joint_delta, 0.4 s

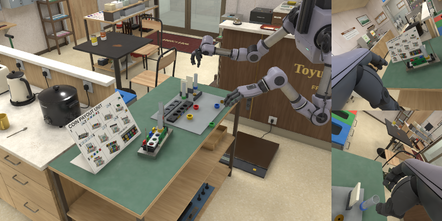R joints 33 17 65 -15 -76 54, 604 -506 233, 0 1 -100, 50 -87 -1, 42, tips 15 18 124, 23 75 126, 5 75 125, -11 40 66, -27 38 59. L joints 0 12 138 7 -80 11, 471 293 367, 34 -3 -94, -94 -3 -34, 96, tips 15 12 123, 26 -105 124, 5 -106 125, -16 -106 122, -40 -102 103. Torso joints 669. Base. Camera 782 1517 1116, 2 -84 -53, -100 -1 -3

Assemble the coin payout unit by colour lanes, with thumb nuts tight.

R506506423486555540501t500500500i500501500m500500500r500500500l500500500 L501499500500500499500 B500500500
